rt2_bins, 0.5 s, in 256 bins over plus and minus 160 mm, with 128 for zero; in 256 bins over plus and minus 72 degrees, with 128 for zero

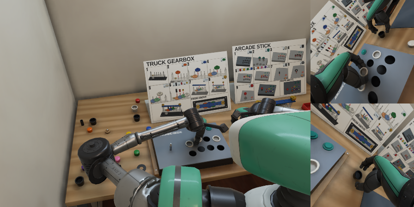R 593 -54 42, 0 0 -100, 95 30 0, 47, tips 15 16 124, 24 78 125, 6 78 125, -10 40 66, -22 39 60. L 489 128 66, 0 0 -100, -97 23 0, 31, tips 15 -24 124, 24 -69 125, 6 -70 125, -10 -43 56, -22 -42 51. Base. Camera -183 212 789, 77 11 -63, 12 -99 -2

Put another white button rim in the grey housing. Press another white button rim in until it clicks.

0 128 128 128 128 128 128 130 128 128 128 128 128 128 128 128 128 128 128 128 128 128 128 128 129 135 127 124 128 162 128 129 128 128 127 128 128 128 128 128 130 132 128 129 132 128 128 128
